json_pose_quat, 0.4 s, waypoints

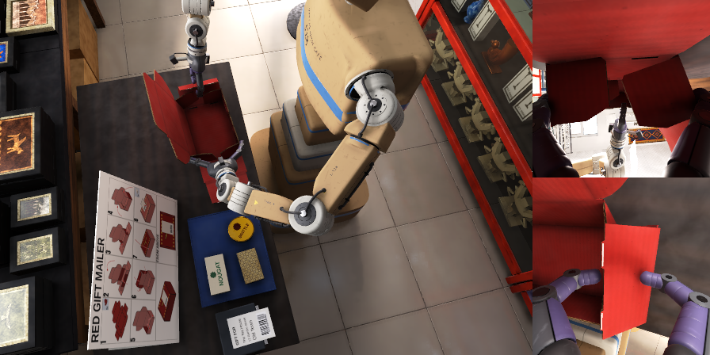R 448 -131 68, 18 25 -95, 10 -97 -24, 44, tips 0 -31 130, 0 29 130. L 424 97 45, 8 -88 -47, 100 8 3, 126, tips 0 92 135, 0 -89 136. Base. Camera 441 700 1191, -13 -38 -92, -97 23 4
{"right": {"position": [0.448, -0.131, 0.068], "rotation": [0.124, -0.987, -0.040, -0.098], "gripper": 0.044, "thumb": [0.000, -0.031, 0.130], "index": [0.000, 0.029, 0.130]}, "left": {"position": [0.424, 0.097, 0.045], "rotation": [0.386, 0.586, 0.626, -0.341], "gripper": 0.126, "thumb": [0.000, 0.092, 0.135], "index": [0.000, -0.089, 0.136]}, "base": [0.000, 0.000, 0.000]}

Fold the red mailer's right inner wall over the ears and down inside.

{"right": {"position": [0.444, -0.112, 0.089], "rotation": [0.115, -0.988, -0.038, -0.100], "gripper": 0.042, "thumb": [0.000, -0.032, 0.131], "index": [0.000, 0.027, 0.130]}, "left": {"position": [0.424, 0.096, 0.045], "rotation": [0.387, 0.587, 0.625, -0.339], "thumb": [0.000, 0.078, 0.142], "index": [0.000, -0.067, 0.146]}}
